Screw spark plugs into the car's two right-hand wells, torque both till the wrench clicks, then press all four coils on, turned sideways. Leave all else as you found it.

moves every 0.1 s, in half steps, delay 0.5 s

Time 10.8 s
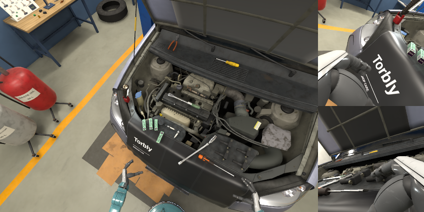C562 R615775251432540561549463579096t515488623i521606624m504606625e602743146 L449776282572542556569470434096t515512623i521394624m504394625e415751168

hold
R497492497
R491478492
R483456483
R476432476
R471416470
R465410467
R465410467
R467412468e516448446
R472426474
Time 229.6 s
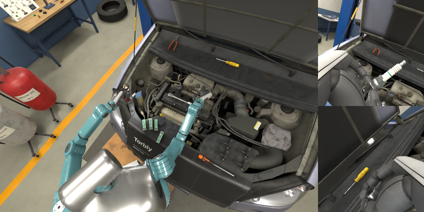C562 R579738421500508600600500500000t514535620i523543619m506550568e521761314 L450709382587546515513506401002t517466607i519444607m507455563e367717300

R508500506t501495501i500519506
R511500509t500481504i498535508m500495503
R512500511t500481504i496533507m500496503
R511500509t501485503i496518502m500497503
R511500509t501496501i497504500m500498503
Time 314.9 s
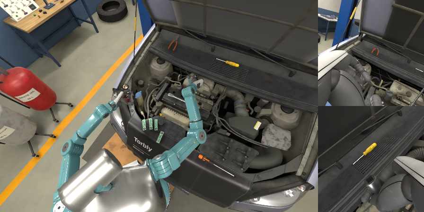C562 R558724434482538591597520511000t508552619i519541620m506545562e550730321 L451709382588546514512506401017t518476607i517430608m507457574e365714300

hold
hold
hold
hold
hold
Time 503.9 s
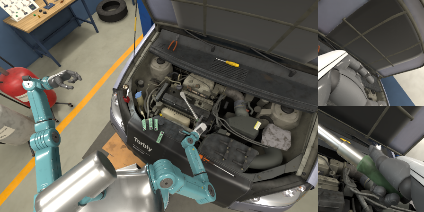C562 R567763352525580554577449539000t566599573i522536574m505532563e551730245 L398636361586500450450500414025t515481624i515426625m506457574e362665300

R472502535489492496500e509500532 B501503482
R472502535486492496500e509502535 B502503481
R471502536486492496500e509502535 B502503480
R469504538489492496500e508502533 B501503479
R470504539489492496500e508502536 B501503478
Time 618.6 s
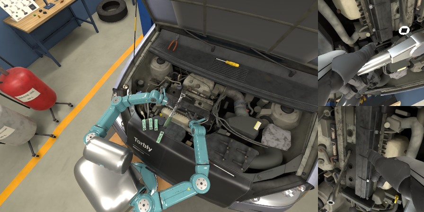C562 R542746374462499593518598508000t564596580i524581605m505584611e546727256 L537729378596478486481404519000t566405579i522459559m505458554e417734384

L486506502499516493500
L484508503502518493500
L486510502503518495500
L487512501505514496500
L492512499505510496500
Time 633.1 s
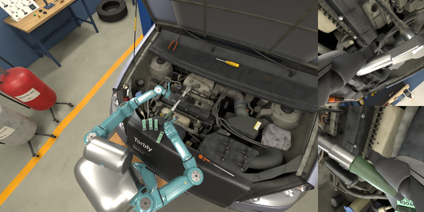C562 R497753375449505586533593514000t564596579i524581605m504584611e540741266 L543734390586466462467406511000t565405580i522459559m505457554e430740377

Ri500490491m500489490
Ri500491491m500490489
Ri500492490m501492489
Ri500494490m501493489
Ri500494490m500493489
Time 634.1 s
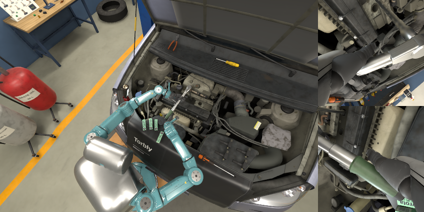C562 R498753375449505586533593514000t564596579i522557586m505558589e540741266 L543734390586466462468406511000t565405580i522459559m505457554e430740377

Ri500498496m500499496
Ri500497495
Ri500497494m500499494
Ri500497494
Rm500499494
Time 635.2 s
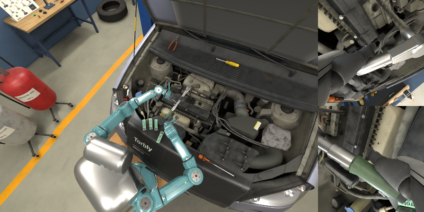C562 R498753375450504586533593514000t566595579i522553581m505550577e540741266 L543734390586466462468406511000t565405580i522459559m505457554e430739377

Rm500499494
hold
Ri500498494
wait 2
L500500500500500500500
Ri500498494
Rm500499494
hold
L500500500500500500500
Ri500498494
Rm500499493
hold
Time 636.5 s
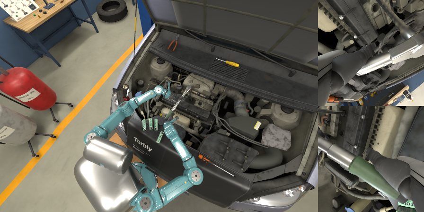C562 R498753375450504586533593514000t567595578i522553580m505549577e540741266 L543734390587466463468406511000t565404580i522459559m505457554e430739377

L500500500i501499496m500498497
Ri500498494 Li500499511m500501512
Li500486533m500492537
Li501461544m500463555
Ri500498494 Li502458533
Li501474512m500470519
Li500490502m500484504
Lt499500500i500498500
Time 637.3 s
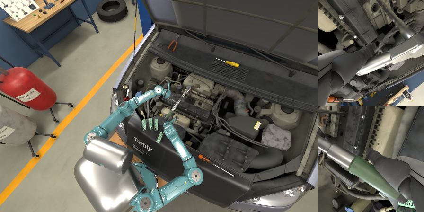C562 R498753375450504587533593514000t567595578i522552580m505548576e540741266 L543734390587466463468406511000t565404580i522460565m505459560e429740377

hold
hold
hold
hold
hold
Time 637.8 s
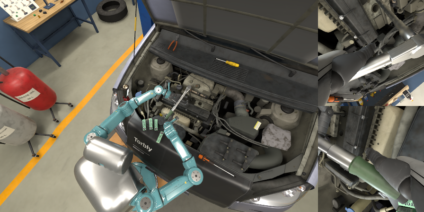C562 R498753375450504587533593514000t567595578i522552580m505548576e540741266 L543734390587466463468406511000t565404580i523420604m505419610e429740377

hold
Lt501500500
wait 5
L499500498
L494506500500502500500
L489510499502502499500t499500501
L481516493503500497500
L471518485506498495500t499500500
L465520475506498492500
L465518467506500489500t500500499
L467518462506500489500t501500500
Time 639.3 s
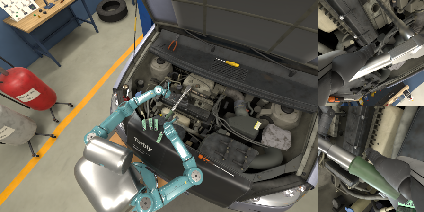C562 R498753375450504587533593514000t567595578i522552580m505548576e540741266 L542734390586466462468406511000t565404580i523419604m505416611e429740377

L466516464509498489500
L466516464509498489500
L470514468506500489500
L478512474505500493500
L486506483503500495500
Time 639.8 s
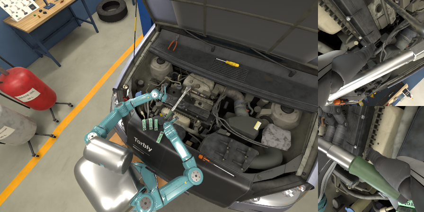C562 R498753375450504587533593514000t567595578i522552580m505548576e540741266 L535739385585463461463407506000t564404580i523419604m505416611e418749381

L493502492
hold
hold
hold
hold
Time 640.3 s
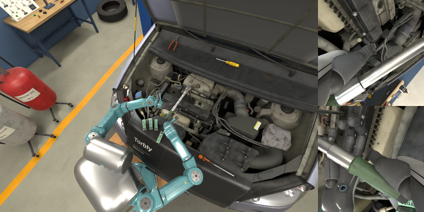C562 R497753375450504587533593514000t567595578i522552580m505548576e540741266 L527742376582459460455411500000t565404580i523419604m505416611e407755382

hold
hold
L498502501
L498504501
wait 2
L500498500i500502500m500502500
L503492497i499513493m500515492
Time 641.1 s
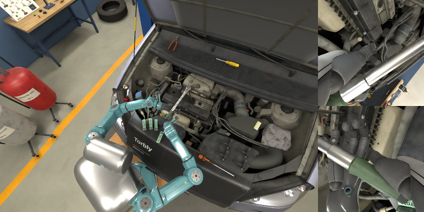C562 R497753375450504587533593514000t567595578i522552580m505548576e540741266 L527743375581458460454411499000t565404580i523419604m505416611e406756382

L505484493498498501500i499513493
L508482491i500512492m500513491
L506482492i500510491m500508493
L503488495i500509491m500498502
Li500508490
Li500506490
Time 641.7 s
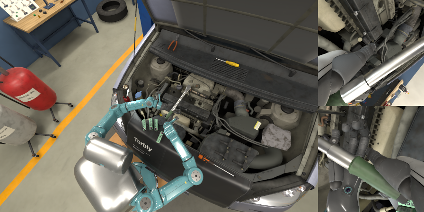C562 R497753375450504587533593514000t567595578i522552580m505548576e540741266 L527743375581458460454411499000t565404580i523424603m505421609e406756382

Li500506490
Li500504494m500502498
Li500501499m500504497
Li500501497m500505496
Li500502496m500506495
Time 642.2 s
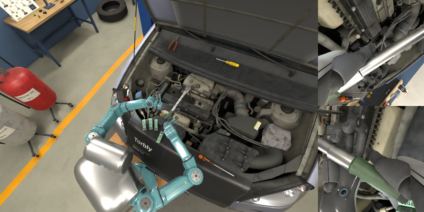C562 R497753375450504587533593514000t567595578i522552580m505548576e540741266 L528739373582458461454411499000t565404580i523442588m505431603e407754383

Li500502495m500507494
Li500502494m500507493
Li500502494m500506493
Lm500505494
Li500502494m500504494
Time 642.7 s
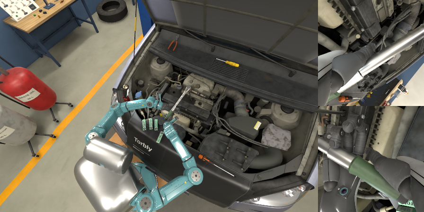C562 R497753375450504587533593514000t567595578i522552580m505548576e540741266 L528739373582458461454411500000t565404580i522446582m505433601e407754383

Li500502494m500504494
Lm500503494
Li500502494m500503494
Lm500503494
Li500502494m500502494
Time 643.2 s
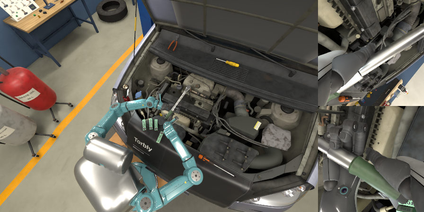C562 R497753375450504587533593514000t567595578i522552580m505548576e540741266 L528739373582458461454411500000t565404580i522447580m505443591e407754383

Lm500502494
Ri500498494 Li500502494m500501494
Lm500501494
Lm500501494
L497500503501500502500i500502494m500501494
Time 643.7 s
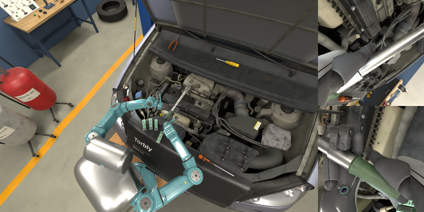C562 R497753375450504587533593514000t567595578i522552580m505548576e540741266 L528739373582458461454411500000t565404580i522448579m505448581e408754383

Lm500501494
hold
Li500502494m500501494
hold
hold
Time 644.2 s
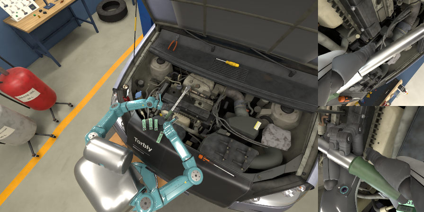C562 R497753375450504587533593514000t567595578i522552580m505548576e540741266 L528739373582458461454411499000t565404580i522449579m505450574e408754383

Lm500501494
hold
Li500502494
hold
Lm500500494
hold
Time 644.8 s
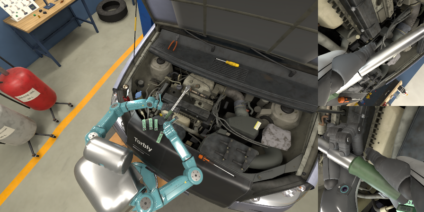C562 R497753376450504587533593514000t567595578i522552580m505548576e540741266 L529739373582458462454411499000t566404579i522450578m505452572e407754383

R504498499 L497498503
R513490499494492502500 L507490505497498503500
R523480499491490505500 L516482510494496505500
R530474498491488505500m500499493 L522478510491494505500
R530474498490488504500 L524478509492494507500
R531474499490488506500 L522478510492494507500
R530474501490488506500i500498494 L523478511492492507500
R531476502491488505500 L523480511492492507500
R528476502491488505500 L522480510492492507500m500500494
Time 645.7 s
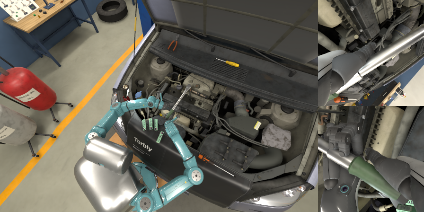C562 R499750376448506585530594512000t567595578i522552580m505548576e540739266 L531737375584458466456410500000t566404579i522450578m505452572e409752383

R520484501 L514488507
hold
R504500499498494501500 L497498500m500500494
hold
hold
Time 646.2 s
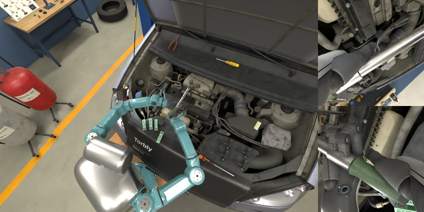C562 R506744376442510581526596507000t567595578i522551580m505547576e541734267 L539732378588460475460408504000t566405579i522450578m505452572e416746383

R498500504498500501500 L491498502500504503500
R492500509498504504500 L486500505500508503500
R489500512498508504500 L484500509498508504500
R491500511500508503500i500498494 L484500509498508504500
R494500508m500499494 L487498506500506503500
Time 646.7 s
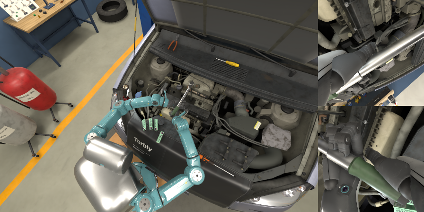C562 R507743376441510580525597506000t567595578i522551580m505547576e541733267 L540731378589461478461408504000t566405579i522450577m505452572e418744382

R495502504498498501500m500499494 L490500506
R497500503i500498494
Rm500499494
hold
hold
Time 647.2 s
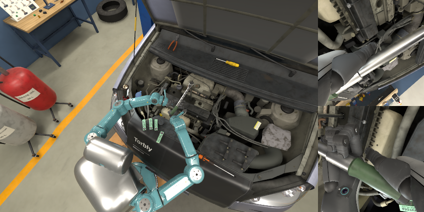C562 R506742378448509585524597504000t568594578i522550579m505547574e540732269 L539731379589463474463407506000t566405579i522450577m505452572e417744383

R495500507498500501500m500499493 L488500508500506503500
R491500511497504503500 L485500510501508504500
R489500512498506504500 L484500512501508504500
R489500512498504504500i501498494 L484500512501508504500
L485500513
R492500507498498501500m501500494 L486500512
Ri500498494
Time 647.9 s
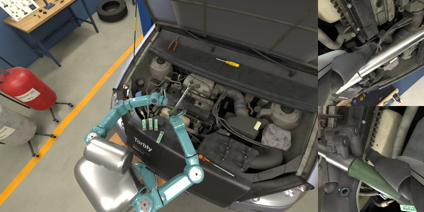C562 R506743378449509586523597504000t568594578i522549579m505546574e540732269 L538732379589463473464407507000t566405579i522450577m505452572e417744383

hold
Rm500500494
hold
Ri500498493
hold
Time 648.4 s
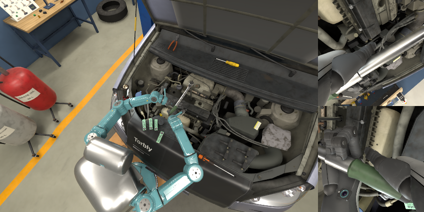C562 R505743380454509588522598502000t569594578i522548578m505546572e539731271 L537732379589465470465407508000t566405579i522450578m505452572e417744383

hold
R492500507498500501500
R491498508500504503500 L485502513503506503500
R489498509501508502500m501500494
R489498509501508502500 L486502515503506503500
R489498509500510503500m500500494 L486502515503508503500i500502494
R489496509500510503500 L486502515503508503500
Rm500500494 L486502515503506503500
hold
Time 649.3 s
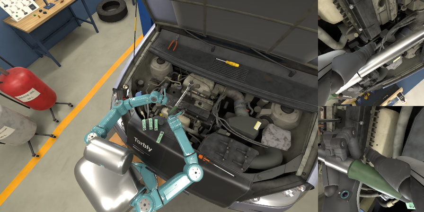C562 R505743380457508590521598501000t570593578i522548578m505545571e539731271 L537732379589465470466406508000t566405579i522450578m505452572e417744383

R491496505500502500500
Rm501500494
hold
hold
R488498511500506503500 L486504515503508503500
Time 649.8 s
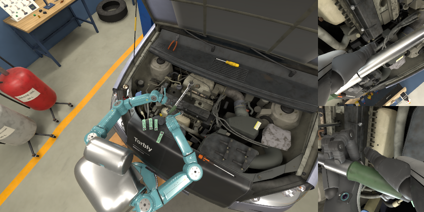C562 R505742381464507593520598501000t570593578i522547577m505544570e538731272 L537732379588467467468406508000t566404579i522451577m505452572e417744383

R486496515500510503500 L483506517505512506500
R483496517501510504500 L480506517505512506500
R483494517501510504500m500500494 L480506517505512506500i500501493
R485496516500508503500
hold
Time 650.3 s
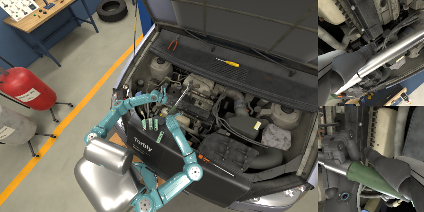C562 R505742381464506593520598501000t570593578i522547577m505544570e538731272 L537732379589467467468406508000t566404579i522451577m505452572e417744383

R488496511m500500494 L486504515503506500500
hold
hold
R483494514500508503500 L483506517504508505500
R482494519501510504500 L479508518505512506500
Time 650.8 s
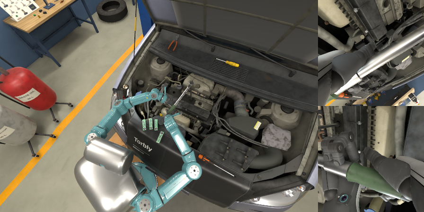C562 R504742383470504595517598501000t570593578i522547577m505544569e537732273 L535733379588471462472404508000t566404579i522452577m505453573e418742383

R479494521501512504500i501499493 L477508520505514506500i501501493
R482494521501512504500m501500494 L477508520505514506500
R482494519500510503500 L480508520
Rm501500494 Li500501493
hold
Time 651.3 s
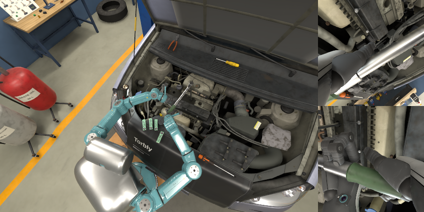C562 R504742383471503596516599502000t570593578i522547577m504544569e537732274 L535733379588473460474404508000t566404579i522452577m505453573e418742383

hold
hold
R488496511497500500500 L488506516503500500500
R491496505496496498500 L492504515502496499500
R496498501496494498500 L495504512500492497500
R496498501497492497500 L496504511500492497500
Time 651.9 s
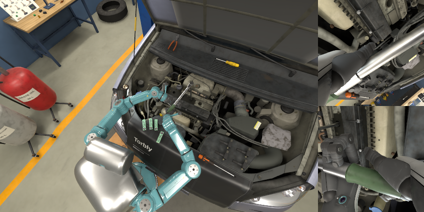C562 R503742384475501597514599503000t570593578i522547577m505543568e536733275 L534734379586476456477403508000t565404579i522453577m505453573e419741383

R497498500497492497500 L496504511500492497500
R497498500495490497500 L498502510499492498500
R494498502 L494502511500496500500i500501493
Lm501499493
hold
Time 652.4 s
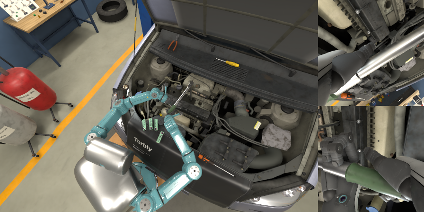C562 R504742382470502595515599503000t570593578i522546577m505543569e537733273 L536733379589475461476403507000t565404579i522453577m505453573e419741383

Li501501493
Lm500499493
hold
hold
R495498504497494500500 L495502510502500499500
R499498498497492500500 L498502507502496499500
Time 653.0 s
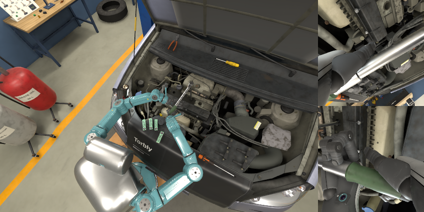C562 R505742381466503594516599502000t570593578i522546577m505543569e539733271 L537733379590474466474404507000t566404579i522453576m505454572e419741383

R502498496497492500500 L501502504502496499500
R503498495497492500500e506492492 L503502503502496499500i500501493m500499493
R505500493497490500500 L504500502502496499500
R505500493499490498500 L504500502503496500500
R502498496 Li500501493m501499493
R499498498497496500500 L498500504
L495500504500502500500
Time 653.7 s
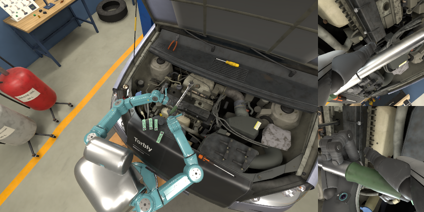C562 R506742380463504593516599502000t570593578i522546577m505543569e539733270 L539733378591473470473404506000t566404579i522454576m505454571e419741383

L495500504
Lm500499493
Li501500493
hold
hold
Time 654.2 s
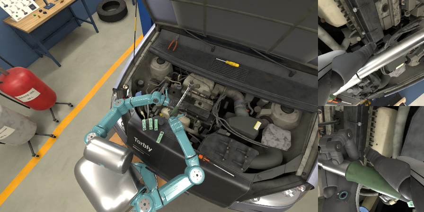C562 R507742378459504591517599503000t570593578i522546578m505543570e541732268 L540733378593473474473404505000t566404579i522455575m505455570e420740382

L498500501500500500500
hold
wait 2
L498500501500500500500
hold
Lm501499493
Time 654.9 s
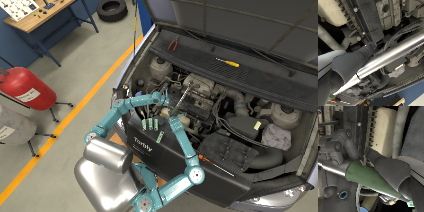C562 R508742378459505591517599502000t570593578i522546577m505543570e541732268 L541733378593473476473404505000t567405579i522455575m505456569e420740383

hold
Lt498500501m501499494
Li500498501m500498503
Li500490512m500492517
Lt498500501i500484515m500482527
Li500484515m500481524
L500498497
Lt499500500
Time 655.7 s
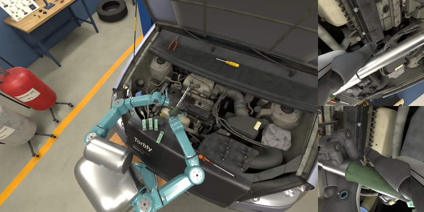C562 R508742378459505591517599502000t570593578i522546577m505543570e541732267 L541733378593473476474404505000t567405579i522455575m505456569e420740383

hold
hold
Lt500500501
Lt500499501
Lt500500501
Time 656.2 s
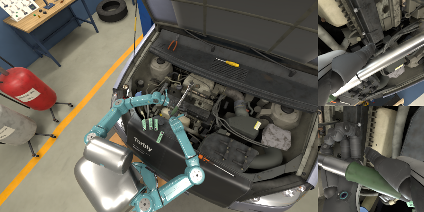C562 R508742378459505591517599502000t570593578i522546577m505543570e541732267 L540733378593473476473404505000t564404580i522437593m505437598e420740383

hold
Lt498499500
L500498500499500498500t501500500
L495494504498504491500t501500500
L492488507493506483500
L488480511483502472500t500501500
L485476513477498467500t500501500
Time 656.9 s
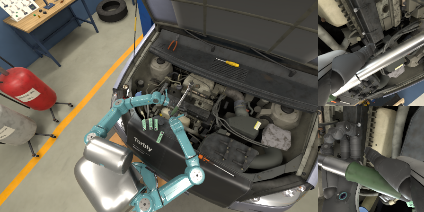C562 R508742378459505591517599502000t570593578i522546577m505543569e541732267 L540733378593473475473404506000t564404580i522436594m505435599e420740383

R497500503 L486478512479498470500t502502500
L492484509486500478500t500500499
L495492504492500488500
Lt499500500
hold
